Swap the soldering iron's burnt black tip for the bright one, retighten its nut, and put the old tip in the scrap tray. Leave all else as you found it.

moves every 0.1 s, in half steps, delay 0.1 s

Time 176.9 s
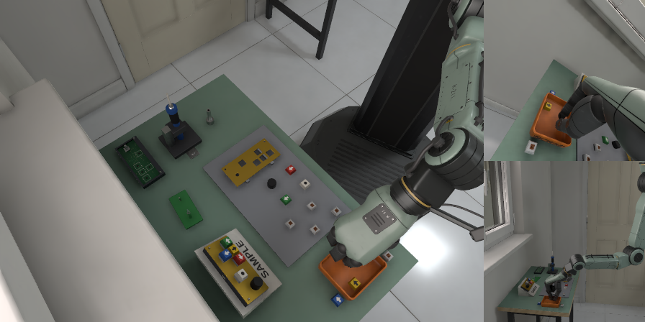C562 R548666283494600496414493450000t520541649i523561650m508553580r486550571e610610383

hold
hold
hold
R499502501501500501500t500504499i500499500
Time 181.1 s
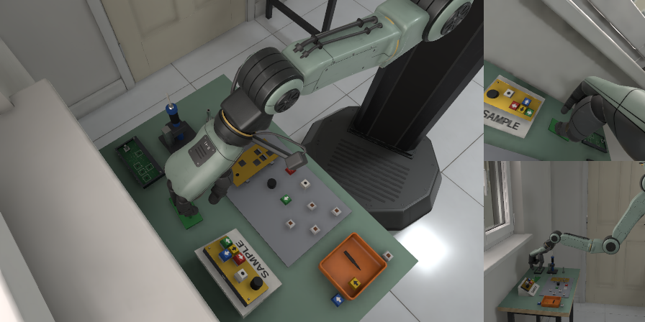C562 R478647303494600497414493449010t519535649i521577650m508552589r487548580e576599373

R475538508
R493532501
R500516500
hold
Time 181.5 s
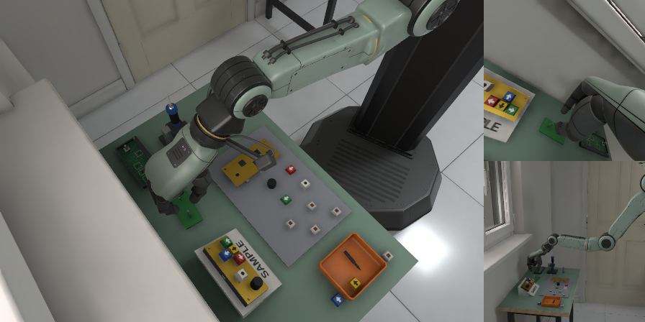C562 R471654306493600497414493450010t519535649i521577650m508552589r487548580e571596373

hold
R501500499
hold
hold
R501500499
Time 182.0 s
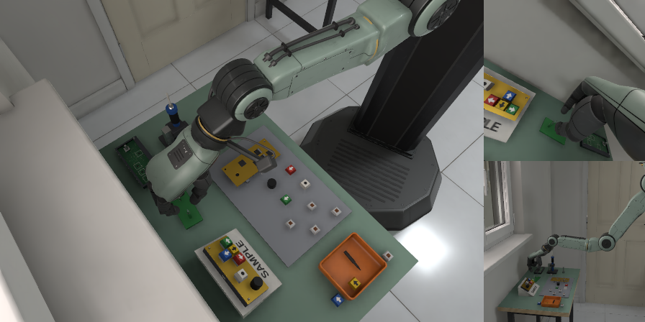C562 R471654306493600496414492450010t519535649i521577650m508552589r487548580e571596373

hold
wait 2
R500512500i500499500
R500528500t501505499i501494499m500500499r500500499
R500540500t500501500i500498500m500501500r500500501
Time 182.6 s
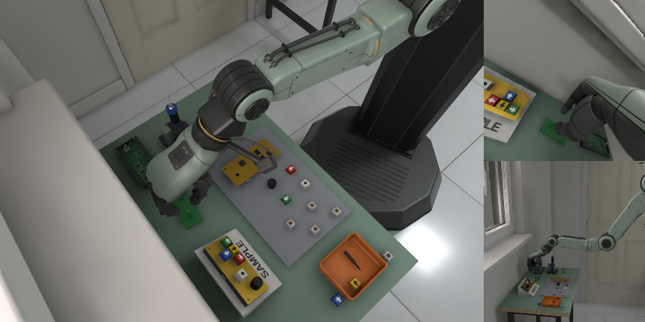C562 R471656305493600496414492450010t519535649i521576650m508552589r487548580e571596372

R500546500t500503499i500497499r501500500
R500542500t500499500i500502500m500500501r500500501
R500530500i500502500
R500514500t500499501
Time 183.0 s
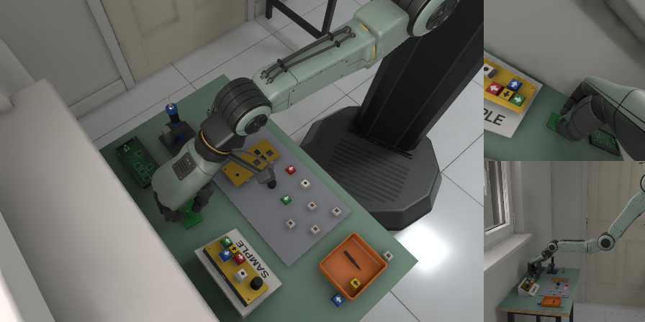C562 R471666305493600497414492450007t520538648i521574650m508553590r487548580e570595372

hold
hold
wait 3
R499500501
hold
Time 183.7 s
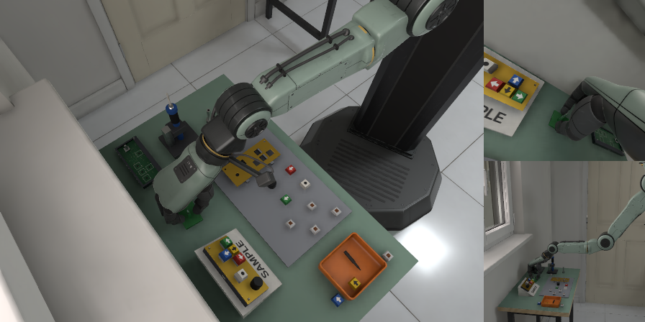C562 R471667305493600496414492450008t520537649i521575650m508552590r487548580e570595372

hold
hold
Rt500504500i500498500
Rt500506500i500497500
Ri500496500
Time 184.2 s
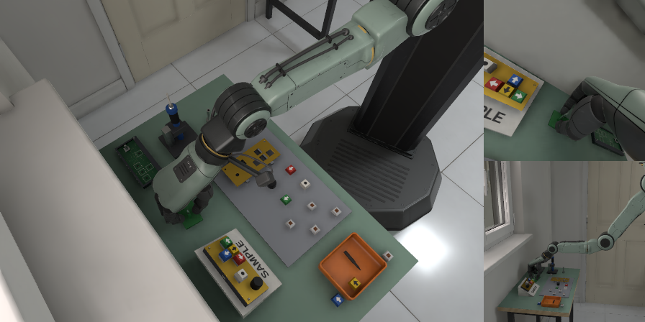C562 R471667306493600496414492450006t520539649i521574650m508552590r487548580e570595372

Rt500505500i500496500
Rt500505500i500496501
Rt500505500i501496500
Rt500500499i501495500
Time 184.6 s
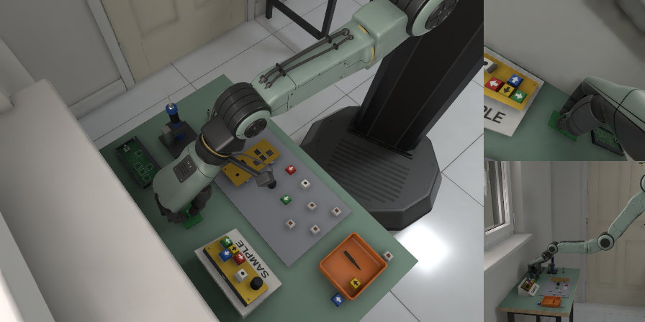C562 R471667306493600496414492450000t520545649i521570651m508552590r487548580e570595372

R500500500t500499500i501494500
Rt500504499i500497499m500500499r500500499
Rt500507498i500497498m500500497r500500497
Rm500499496r500500496
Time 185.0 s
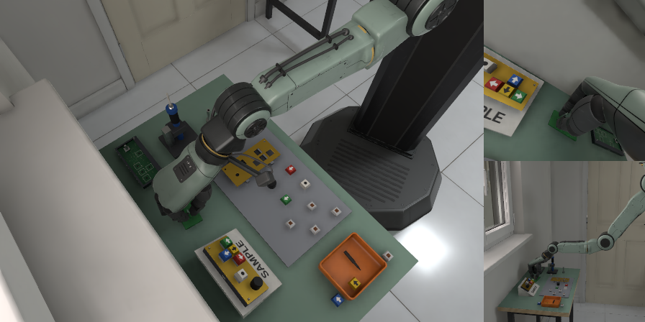C562 R471667306493600496414492450000t519545649i522567651m508552589r487548580e570595372

R500498500t501507499i501496499m500500496
R500496500t501505499i501495499m500500496r500500497
R500494500r500501497
R500492500
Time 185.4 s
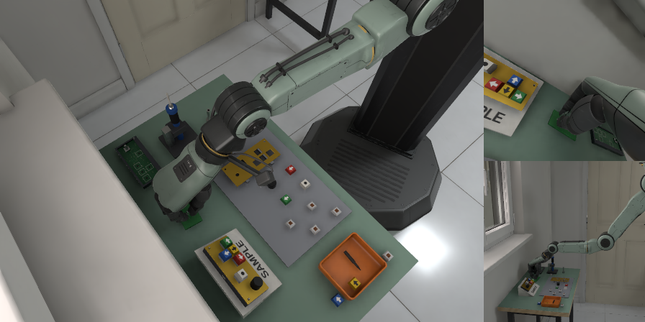C562 R471666306493600496414492450000t519547649i522568651m508552584r487549575e570595372

R500488500
R500484500
R500480500
R500472503
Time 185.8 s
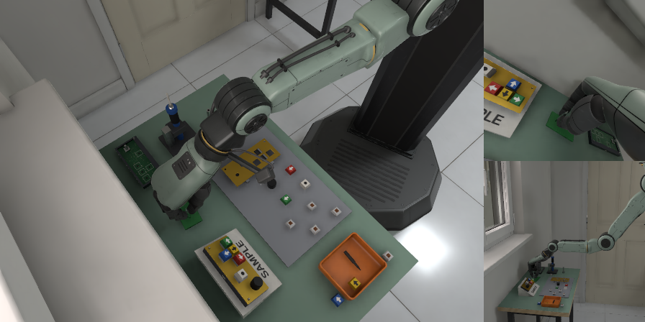C562 R471663306493600496414492450000t519547649i522568651m508552583r487549574e570595372

R499464508
R495456528
R490446555
R486438574
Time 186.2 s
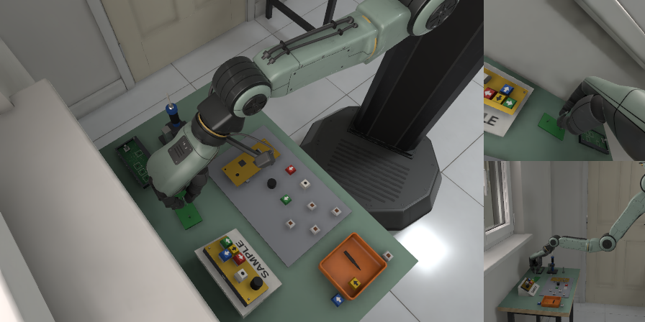C562 R469653312492600496414492450000t519547649i522568651m508552583r487549574e572597376

R485436583t501505499i500494498m500500498r500500499
R485436585500500497500t501506499i501493498
R483434584m500501497r500501498
R483434584t501507498i501492498m500501497r500501498
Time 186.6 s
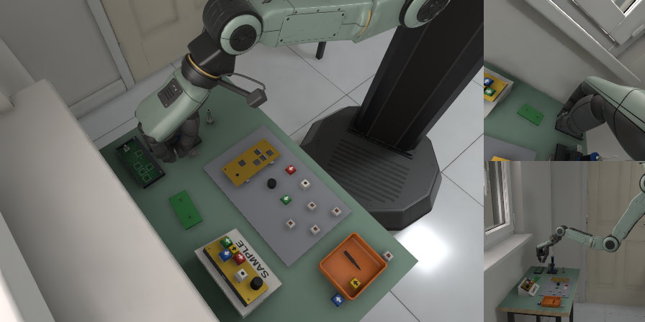C562 R466638330493600496414492450000t520549649i522565650m508553581r487550572e572599384

R485434585t501506498r500501498
R486438581m500500498r500501498
R488456559t500506498
R494480527i501495498m500500499
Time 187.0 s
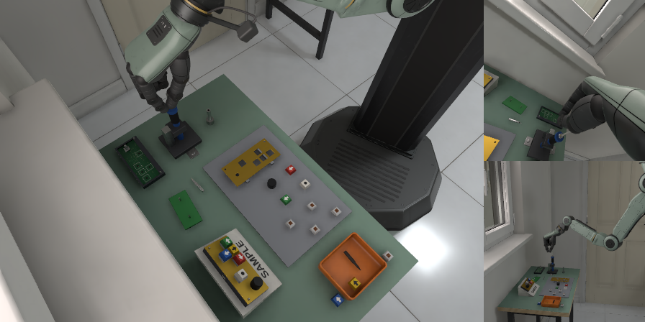C562 R463626346493600496414492450000t520550648i522564650m508553579r487551570e570599388

R498496504
hold
R501500499500500500500i501496499
Rt500495501i499508502m500500501
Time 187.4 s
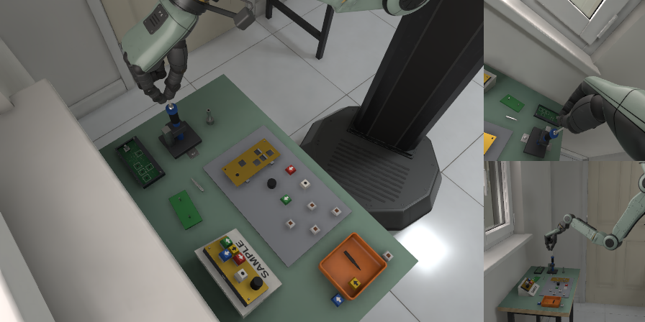C562 R463625347493600496414492450000t519550648i522564650m508553578r487551570e569599389

Rt500477504i498530504m500500502r500499502
Rt498460504i497546502m500500507r500498505
Rt501452500i498544498m500499509r500497508
Rt501460496i500528496r500498508
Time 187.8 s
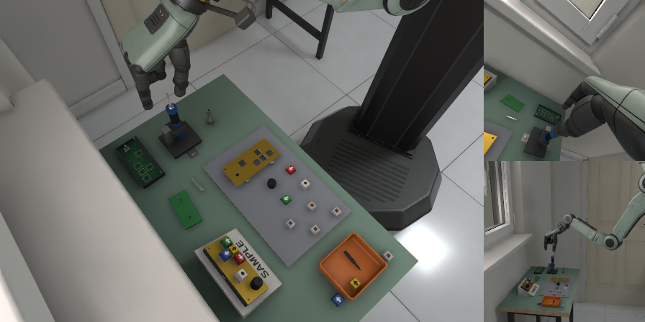C562 R463625347493600496414492450037t518521653i520601654m508553583r487550573e569599389

Rt501474495i500518496m500500505
hold
hold
hold
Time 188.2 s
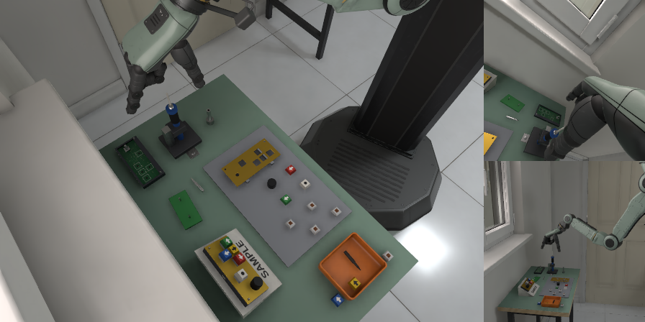C562 R463625347493600496414492450081t519488648i520623649m508553589r487548580e569599389

Rt500499500
hold
hold
R502512493499498499500t500508501i500496501
R505526485497496497500t500511501i500493501
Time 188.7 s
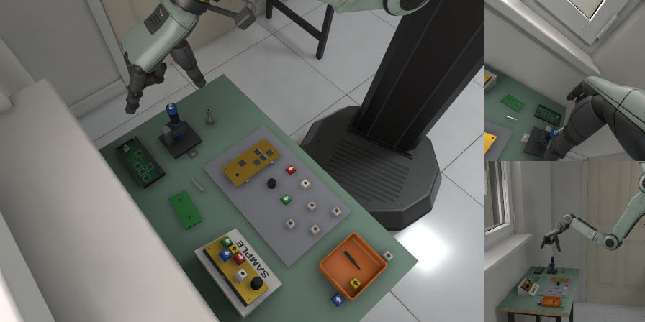C562 R463625347493600496414492450082t519487647i520624649m508553589r487548580e569599389

R512544474496494496500t500513501i500491501
R515558465493490495500i500492499
R515570460491488492500t500506500
R515574457489486491500i500499498
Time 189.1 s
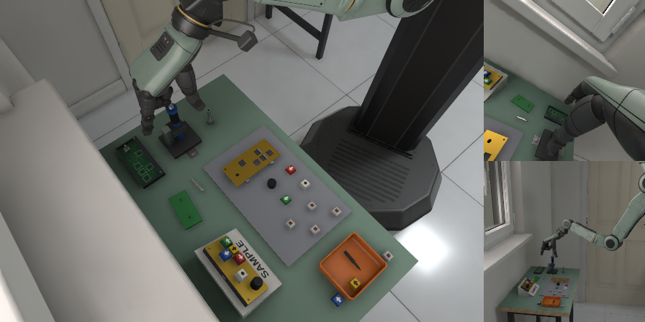C562 R466638340499600491418494444059t520503651i520608651m508553590r487548580e570599389

R517576456489486491500t500501498i500498499
R515574457491486490500t500505500i500494500
R514570458492488491500t500508500i500490496
R512562462492490494500t500509496i500489490
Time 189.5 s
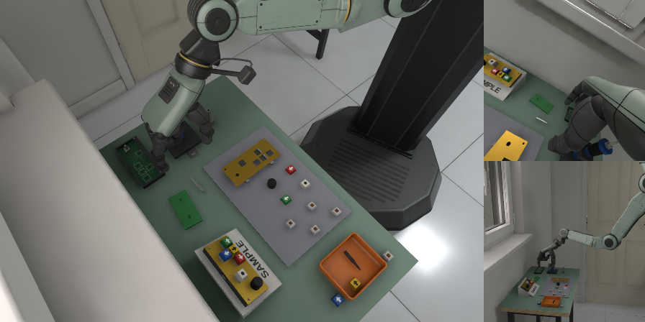C562 R470655330508598485424496436052t520507649i520602649m508553590r487548580e567597387

R509550476495492497500t500510489i501490485
R504536489496496498500t501510484i502491485
R501518499i502491490
Rt502506490i502491496
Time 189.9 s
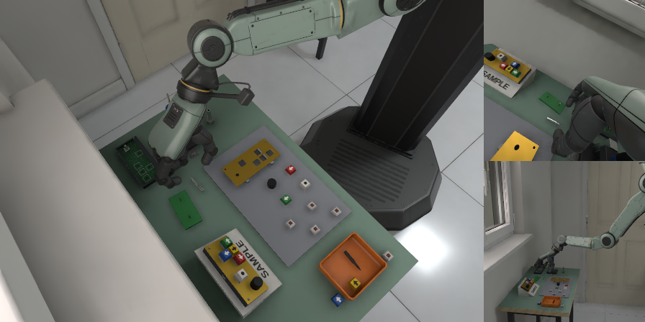C562 R472663326512598482426497433033t520519636i522590633m508553590r487548580e565596385

R500500500t501507495i501491499
Rt501510497
Rt501509499i501495500
Rt501507499i501495500
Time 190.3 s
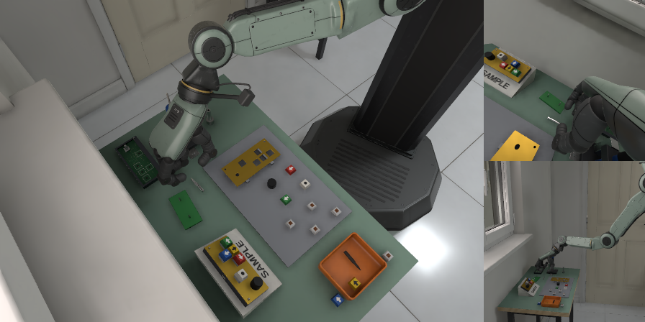C562 R471663326511598482426496433019t522528629i523580631m508553590r487548580e565596386

Rt500506500
Rt500503500i500499500
Rt500503498i501493497m500500498r500500498
Rt500498500i500499500m499500500r500501500
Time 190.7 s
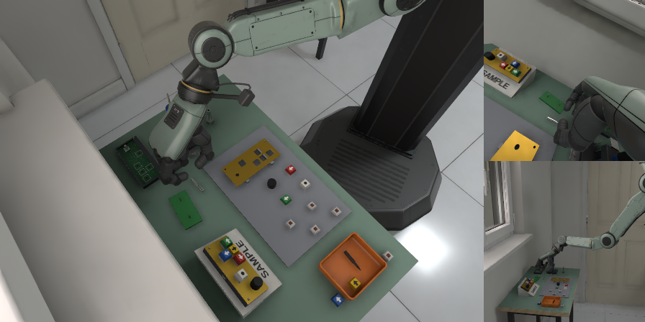C562 R471663326511598482426496433010t522535629i524576631m508553589r487548580e565596386

Rt500501500
Rt500502500i500499500m500500501r500500501
Rt500499500i500501500
R501508499t500502500
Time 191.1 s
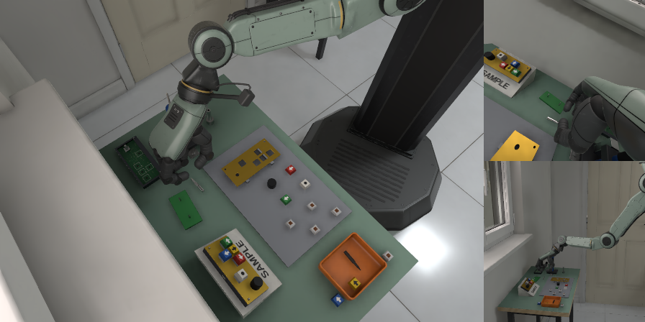C562 R471663326511598482426496433008t522537628i524573630m508553589r487549580e565596386

R503520497
R503532495
R505540493
R505538493
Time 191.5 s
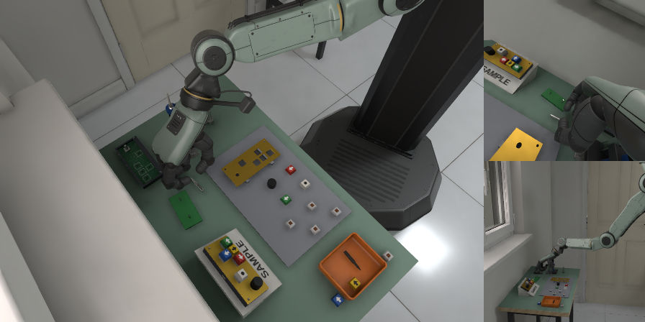C562 R472668325511598482426496433007t522538629i524575630m508553589r487548580e565595385

R503530495500500500500
R503516497
R501506499
hold
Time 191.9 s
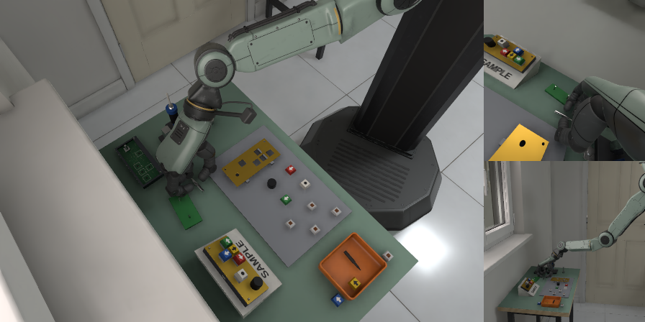C562 R473674324511598482426496433007t522538628i524575630m508553589r487548580e563594384

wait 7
Rt500501500i500498500
Rt500504500i500496500
Ri500496500
Rt500504500i501495500
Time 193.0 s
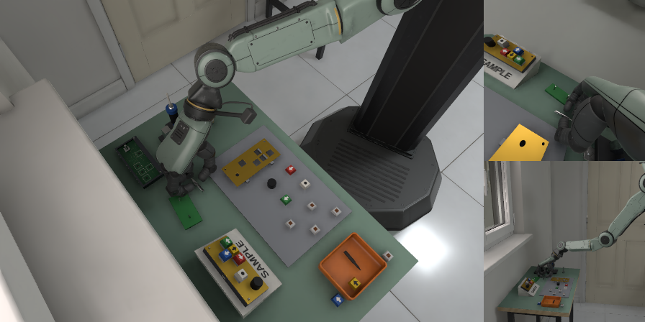C562 R473674324511598482426496433006t522538629i524573630m508553589r487548580e563594384

R500502500t500503500i501495500
Rt500503500
R500502500t500503500i500495500
Rt499504500i500496500
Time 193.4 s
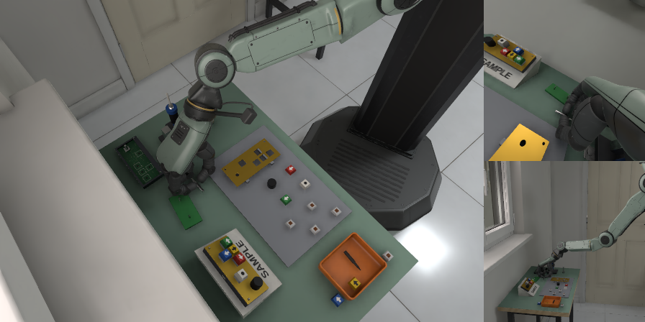C562 R473674324511598482426496433000t523543629i525567630m508553589r487548580e563594384

Rt499504500i500496500
Rt499504500
Rt500501499i500498499
Rt501503497i501496497m500500496r500500497
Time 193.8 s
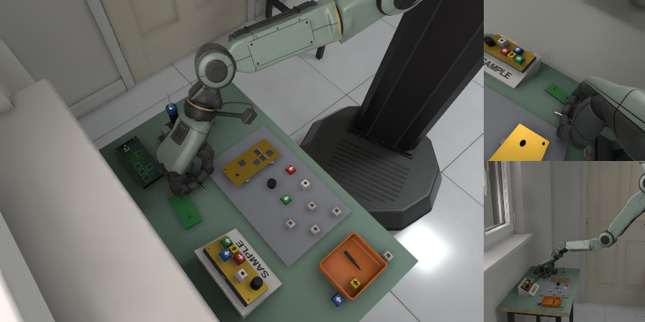C562 R473674324511598482426496433000t522545630i525564631m508553589r487548580e563594384

R501502499r500500496
Rt501504498i501495498m500500496
R501502499m500500496r500500497
Rm500500496r500500497
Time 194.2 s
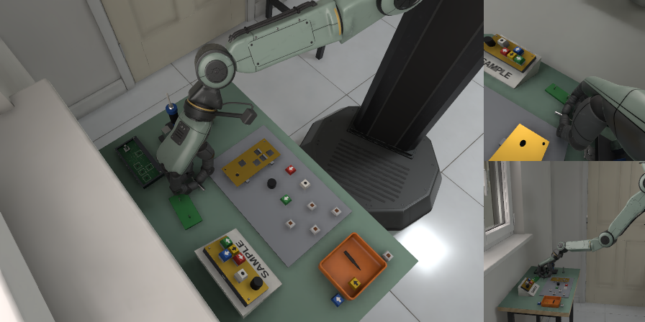C562 R473674324511598482426496433000t522545628i525564631m508553585r487548576e563594384

R500504500m500500496r500500497
Rm500500496r500501497
hold
Rm500501497r500501497
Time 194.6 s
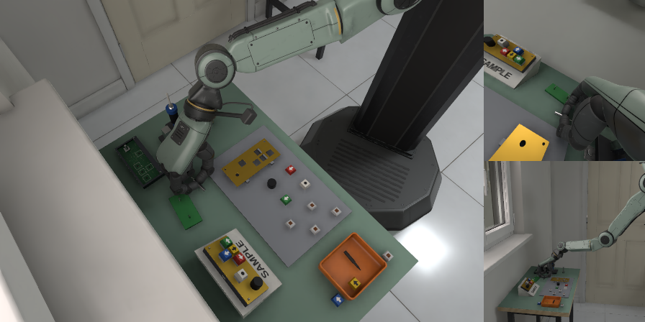C562 R473674324511598482426496433000t522544629i525563631m508553580r487549572e563594384

hold
hold
Rr500501499
hold
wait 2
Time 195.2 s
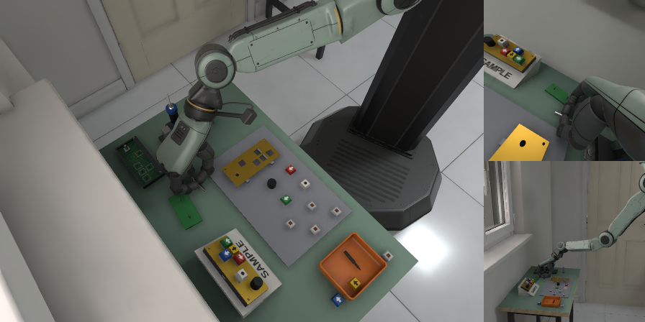C562 R473674324511598482426496433000t522544629i525563631m508554578r487551569e563594384

hold
hold
R501506499
hold
R503508500
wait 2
R501510499
hold
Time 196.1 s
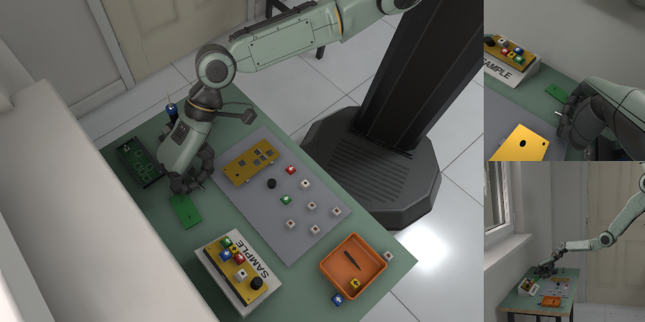C562 R473674324511598482426496433000t522544629i525563631m508554578r487551569e563594384

hold
R501502499
hold
R501496499
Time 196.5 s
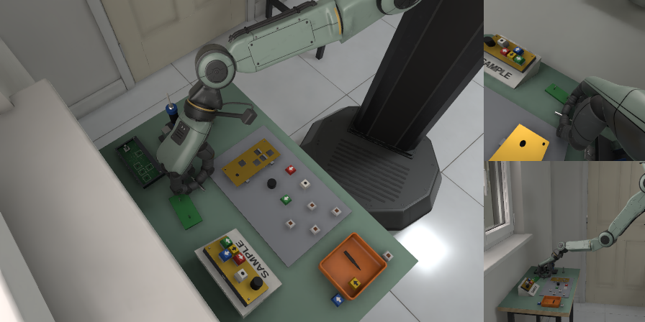C562 R473674324511598482426496433000t522544629i525563631m508554578r487551569e563594384

R503488500
R500480500
R499474499
R499466499
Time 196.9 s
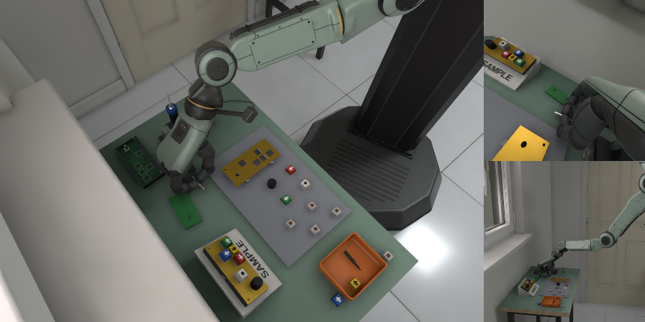C562 R473672324511598482426496433000t522544629i525563631m508554578r487551569e564595384

R500462500
R500474500
hold
hold
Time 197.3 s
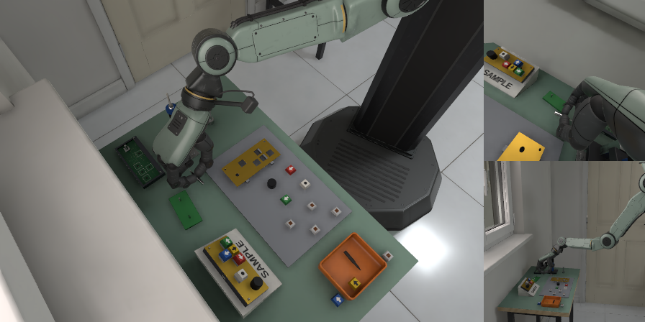C562 R473665324511598482426496433000t522544629i525563631m508554578r487551569e566596385

R500500500
R499496501501500501500
R498486507508500506500
R496474514515500514500
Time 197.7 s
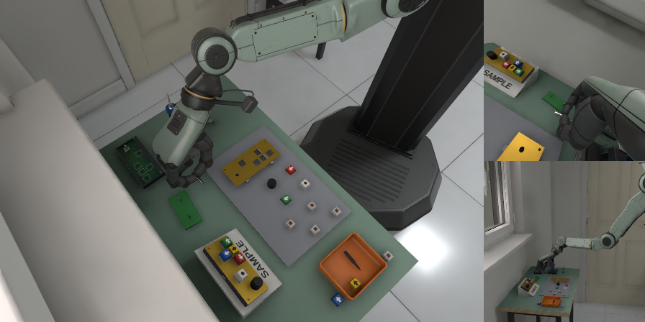C562 R472664324510598483426496433000t522544629i525563631m508554578r487551569e567597385

R495466518520502520500
R495462518524502521500
R495464518524502521500
R495466518526502523500
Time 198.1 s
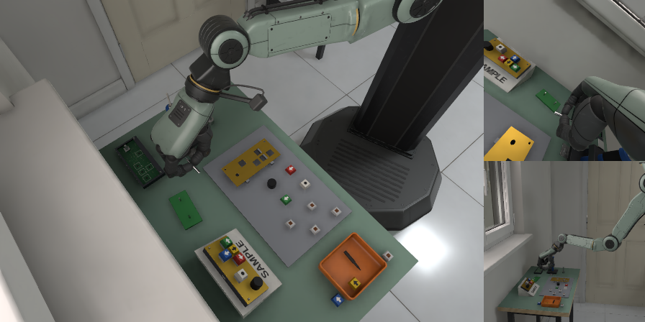C562 R471657329496600499426496433000t522544629i525563631m508554578r487551569e574600384

R493468517526502523500
R495470515526502523500
R496472514526502523500
R496472514526502523500
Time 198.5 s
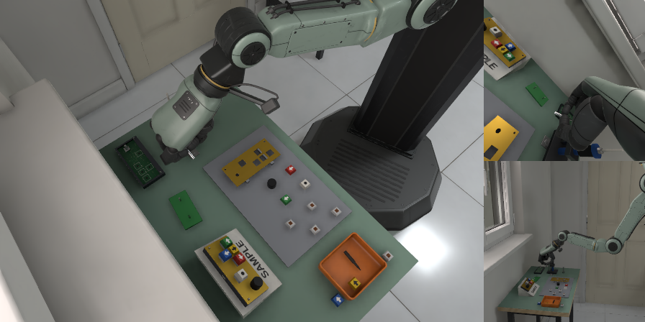C562 R469650334479596517425495434000t522544629i525563631m508554578r487551569e579602383

R495472515526502523500
R496472514526502523500
R496474514526502523500
R495476515526504523500
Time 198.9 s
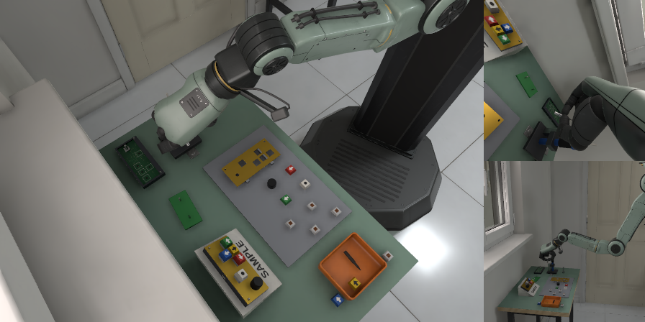C562 R467644337465588533425495434000t522544629i525563631m508554578r487551569e582604382

R493476514526504523500
R495474515526502523500
R495474515526502523500
R495476515526502523500
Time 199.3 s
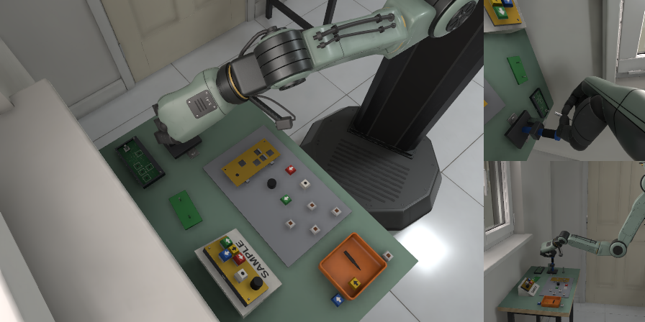C562 R465637342450570551425494434000t522544629i525563631m508554578r487551569e587605381

R495476515526502523500
R492474518526504523500
R493472519526504523500
R493472519526502523500
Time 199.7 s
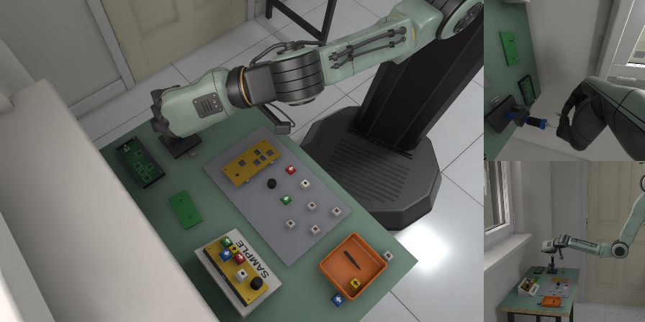C562 R464631346442553562424494435000t522544629i525563631m508554578r487551569e588605381

R490472522526502523500
R490472522524504521500
R492488518519504518500
R495504512515502514500
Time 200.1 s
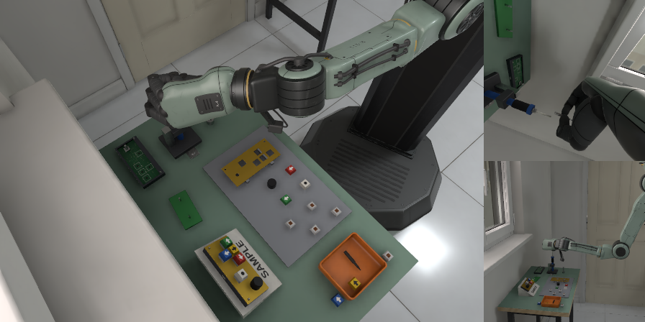C562 R461623351436528572424493435000t522544629i525563631m508554578r487551569e590606381

R498508507
hold
R500500500501500501500
hold
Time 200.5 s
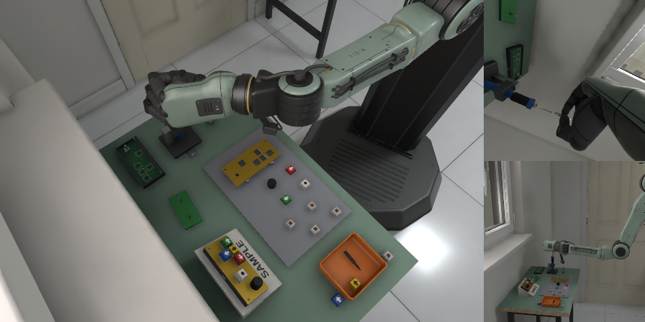C562 R461624352436521573424493436000t522544629i525563631m508554578r487551569e590606381

hold
R497502500509500489500
R496504498517500480500
R496506498512500484500
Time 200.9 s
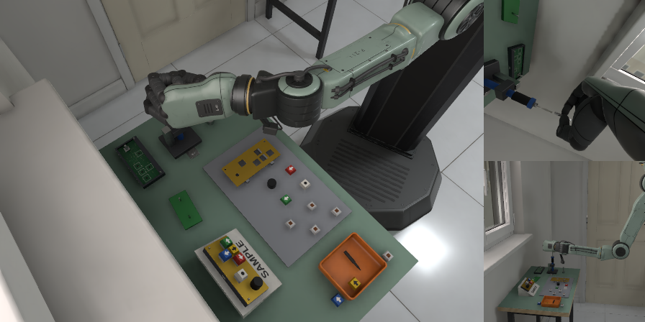C562 R460624353436520574424497435000t522544629i525563631m508554578r487551569e589606381

R500508500
R503508503499500501500
R504504504496500504500
R504502504493500507500
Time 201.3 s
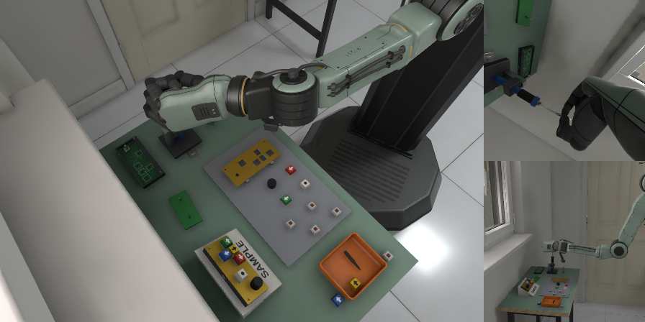C562 R460625353437520575424504435000t522544629i525563631m508554578r487551569e588605380

R504502504491500511500
R503506503489500512500
R501508501491500511500
R500508500
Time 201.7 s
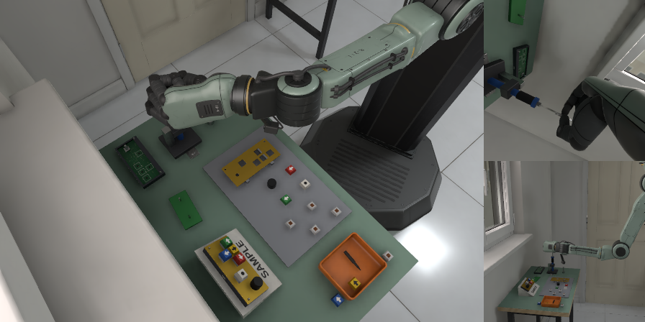C562 R461626353436521574424494435000t522544629i525563631m508554578r487551569e590606382

R500506500499500501500
hold
hold
R500498500
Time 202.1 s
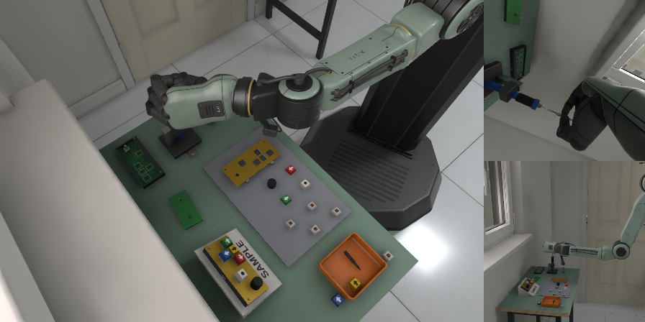C562 R461626353435521573424492435000t522544629i525563631m508554578r487551569e590606382

R500494500500502500500
R500492500500508500500
R499494499500516500500
R497496497501524501500
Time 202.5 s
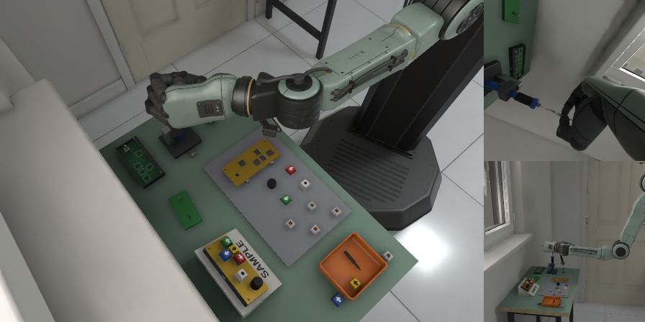C562 R461625354439521576421492439000t522544629i525563631m508554578r487551569e588605379

R496496496500530500500
R495498497500532500500
R496498498500530500500
R499498499500518500500
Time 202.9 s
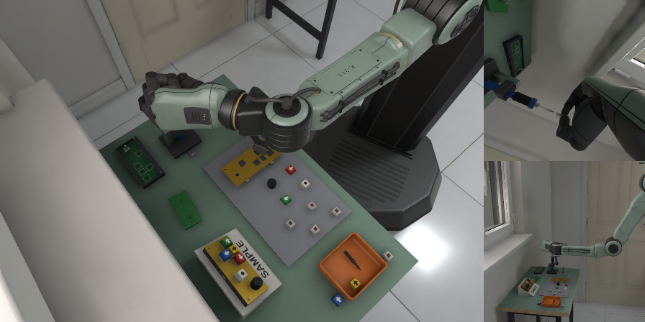C562 R461625354457520588410492457000t522544629i525563631m508554578r487551569e578598369

hold
hold
hold
R497502497505500485500
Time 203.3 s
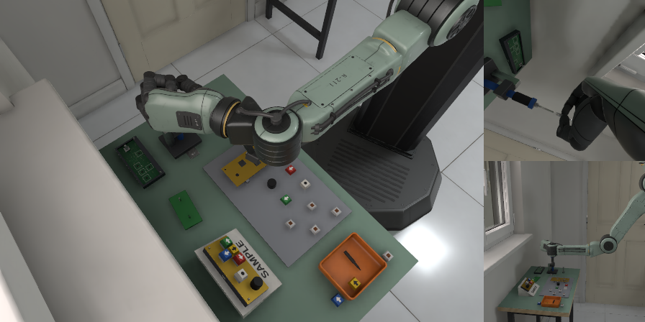C562 R461624354461520590408492462000t522544629i525563631m508554578r487551569e577597368

R493504495510500469500
R493506495512500465500
R495508497512500468500
R496504498507500481500
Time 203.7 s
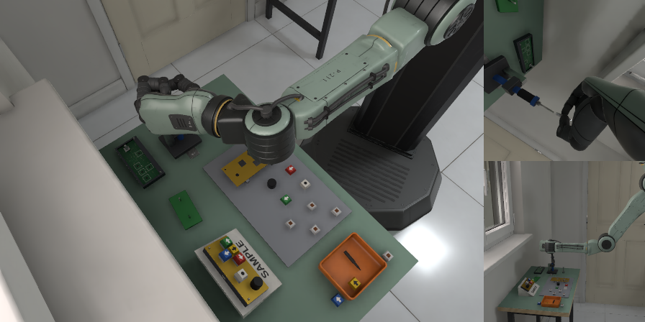C562 R460626353465521592408514462000t522544629i525563631m508554578r487551569e572594365

R499504501
R500504500
R501502499
R503502500
